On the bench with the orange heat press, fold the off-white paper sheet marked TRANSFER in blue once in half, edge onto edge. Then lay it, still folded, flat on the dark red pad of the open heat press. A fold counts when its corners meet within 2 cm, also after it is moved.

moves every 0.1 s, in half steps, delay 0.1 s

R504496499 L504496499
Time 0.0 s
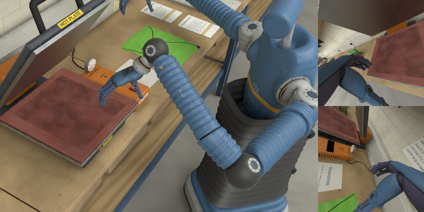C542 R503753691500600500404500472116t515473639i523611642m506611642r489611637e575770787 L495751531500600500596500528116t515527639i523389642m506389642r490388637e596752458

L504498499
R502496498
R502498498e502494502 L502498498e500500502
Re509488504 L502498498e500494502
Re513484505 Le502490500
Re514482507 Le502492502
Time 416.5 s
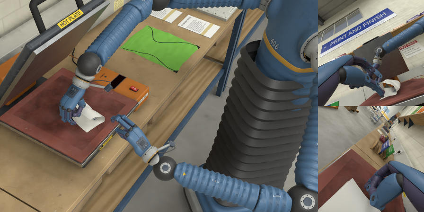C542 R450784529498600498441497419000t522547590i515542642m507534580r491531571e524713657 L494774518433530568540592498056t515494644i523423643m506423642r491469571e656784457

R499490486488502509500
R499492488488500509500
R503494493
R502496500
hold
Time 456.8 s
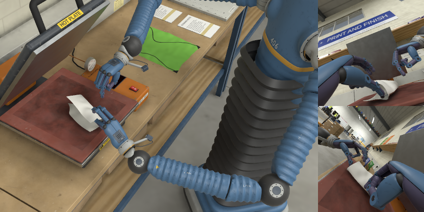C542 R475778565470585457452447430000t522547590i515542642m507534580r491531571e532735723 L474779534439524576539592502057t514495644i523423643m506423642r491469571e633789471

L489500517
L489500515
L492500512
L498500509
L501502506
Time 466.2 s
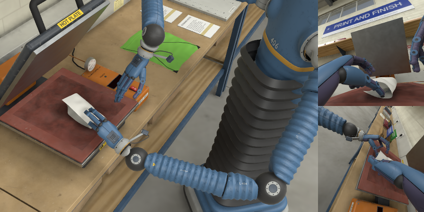C542 R510773572513598512427517434031t566616587i522655618m502669622r482652624e525703705 L470781534442525577554583514057t515494644i523423643m506423642r491469571e631788471

Rt495504497m502502497r500510490
Rt498502499i502504495m501499500r499507493
Rm500504494 L502494502
Ri500501499 L502492502
L502490502
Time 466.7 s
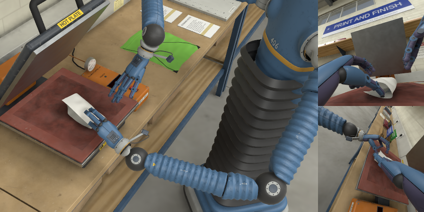C542 R510773572513598512427517434028t562620584i527660611m504667625r482663612e525703705 L470781534442525577554583514057t515494644i523423643m506423642r491469571e631788471

L506490499
L511488492
L517488482
L523488473
L528488466
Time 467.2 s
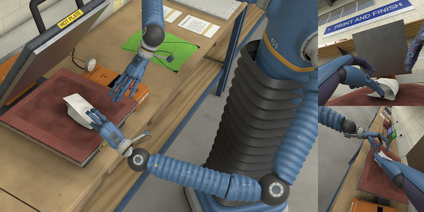C542 R510773572513598512427517434029t562620584i527661611m504668623r481663612e525703705 L472779531442525577554583514057t515494644i523423643m506423642r491469571e633787469

L528488459
L528488459
L522490467
L512492487
hold
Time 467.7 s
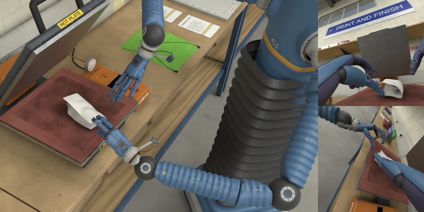C542 R510773572513598512427517434029t562620584i527661611m504668623r481663612e525703706 L479777521441525577554583514057t515494644i523423643m506423642r491469571e640783462

L501496504
hold
R501504504 L496498511
R497520507 L486500530
R495532507 L476502544
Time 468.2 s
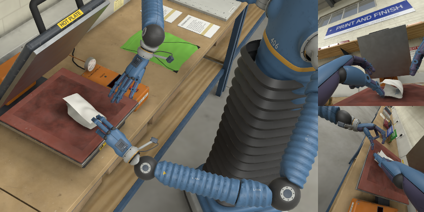C542 R510774572513598512427517434029t562620584i527661611m504668623r481663612e525704706 L478777523442525577554583514057t515494644i523423643m506423642r491469571e640784463

R493536508 L473504547
R493534506 L476504542
R495532505 L482502532
R496526501 L487500525
R493516497 L491500516
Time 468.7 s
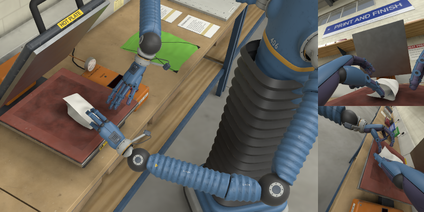C542 R508784573513598512427518434029t562620584i527661611m504668623r481663612e524710706 L471779533442525577554583514057t515494644i523423643m506423642r491469571e632787470

R493508495 L494502511
R495506495 L497504507
R495506497 L499504504
R495504497 L501504504
R496502499
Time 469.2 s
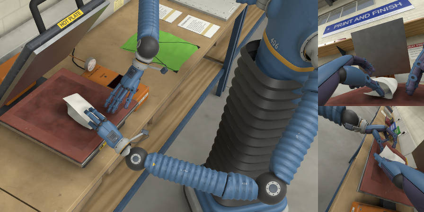C542 R506787571513598512427517434029t562620584i527661611m504668623r481663612e524711704 L470781535442525577554583514057t515494644i523423643m506423642r491469571e631788471

hold
L502496502
R502496502
hold
hold
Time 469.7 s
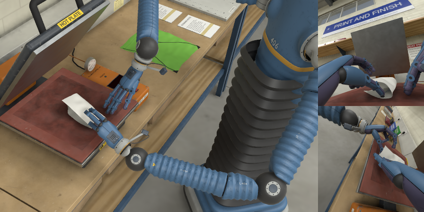C542 R505787571513598512427517434029t562620584i527661611m504668623r481663612e524712704 L470781535442525577554583514057t515494644i523423643m506423642r491469571e631788471

hold
hold
hold
R497498496
R492498493
R490498490 L500498502
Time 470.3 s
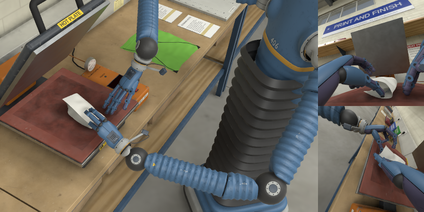C542 R505788570513598512427517434029t562620584i527661611m504668623r481663612e524712702 L470781534442525577554583514057t515494644i523423643m506423642r491469571e631788471

R488496490
R488496490
R488496492
R490498492 Lt499501500
R490496492
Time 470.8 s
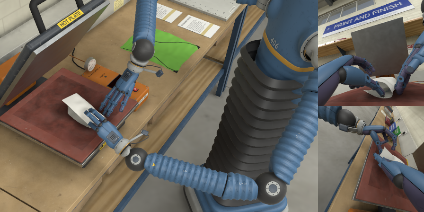C542 R501788567513598512427518434029t562620584i527661611m504668623r481663612e523712699 L470781534442525577554583514056t515494644i523423643m506423642r491469571e631788471

R495496495
hold
Lt499501499
hold
hold
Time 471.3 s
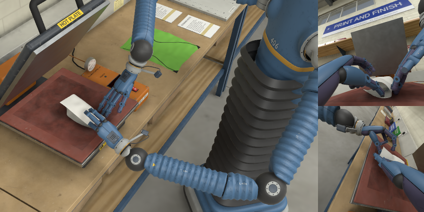C542 R500788566513598512427517434029t562620584i527661611m504668623r481663612e523712698 L470781534442525577554583514056t515493644i523423643m506423642r491469571e631788471

hold
Lt499502499
R500496502 Lt499503499
R500494500
R498492500
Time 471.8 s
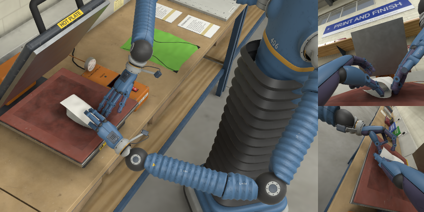C542 R500787566513598512427517434029t562620584i527661611m504668623r481663612e523712698 L470781534442525577554583514055t515493644i523423643m506423642r491469571e631788471

R498490500
R498490500
R498490498 Lt499504499
R498492498
R500490498 Lt500504499
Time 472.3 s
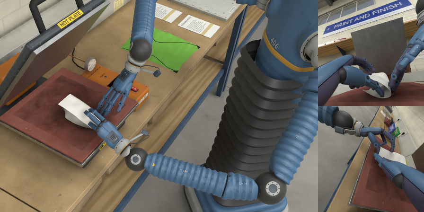C542 R499786565513598512427517434029t562620584i527661611m504668623r481663612e523711697 L470781534442525577554583514056t514493644i523423643m506423642r491469571e631788471

R500492500
hold
hold
hold
hold
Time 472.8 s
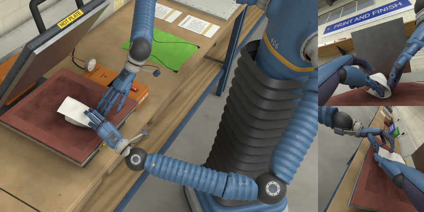C542 R499785565513598512427517434029t562620584i527661611m504668623r481663612e523711697 L470781534442525577554583514056t515494644i523423643m506423642r491469571e631788471

Lt500504499
hold
R503496504
hold
hold
Lt499504499
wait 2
R503498505
R506500509
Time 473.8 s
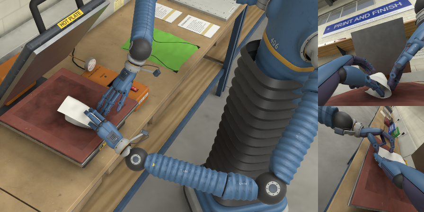C542 R499785565513598512427517434029t562620584i527661611m504668623r481663612e523711697 L470781534442525577554583514056t515494644i523423643m506423642r491469571e631788471

R508500511
R511500512 Lt499504499
R513500514
R516498517
R521496520
